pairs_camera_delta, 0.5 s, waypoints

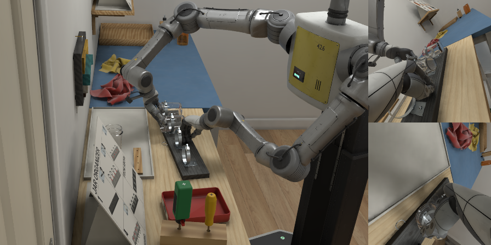R -92 0 1964, 55 82 15, -21 -4 98, 39, tips 12 12 134, 17 86 135, 7 49 68, -11 47 60. L 22 65 1922, -24 76 60, 66 59 -47, 0, tips 19 -55 131, 24 -62 136, 6 -48 131, -11 -55 131. Camera 968, 6 -89 -46

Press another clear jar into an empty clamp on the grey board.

R: position x=+19 y=-1 z=+5 rotation rx=+0.0 ry=+0.1 rz=-0.2 grip=-15 thumb thumb_x=-1 thumb_y=+32 thumb_z=-6 index index_x=+2 index_y=-30 index_z=-7 middle middle_x=+0 middle_y=+0 middle_z=+0 ring ring_x=+0 ring_y=-1 ring_z=+0 | L: position x=-1 y=+5 z=+1 rotation rx=-0.4 ry=+0.0 rz=-0.3 grip=+1 thumb thumb_x=+2 thumb_y=-20 thumb_z=-11 index index_x=-3 index_y=+20 index_z=-8 middle middle_x=+0 middle_y=+1 middle_z=+0
